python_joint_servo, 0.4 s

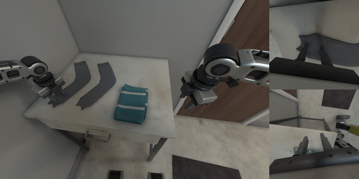R joints 82 54 -87 127 76 -89 150, 373 -186 237, 14 -1 -99, -97 -22 -13, 40. L joints 84 69 -106 94 78 -69 95, 436 416 140, 6 12 -99, 91 -42 0, 38. Torso joints 412. Base. Head 3 49. Camera 118 4 587, 66 3 -75, 5 -100 0
right.servo_j([1.426, 0.944, -1.511, 2.209, 1.335, -1.545, 2.617])
right.gripper.move(0.040)
left.servo_j([1.465, 1.198, -1.846, 1.643, 1.357, -1.209, 1.654])
left.gripper.move(0.038)
torso.move(0.412)
base.move(0.000, 0.000, 0.000)
head.move(0.051, 0.850)

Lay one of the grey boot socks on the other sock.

right.servo_j([1.428, 0.937, -1.512, 2.206, 1.336, -1.551, 2.619])
left.servo_j([1.462, 1.193, -1.847, 1.636, 1.357, -1.205, 1.653])
left.gripper.move(0.028)
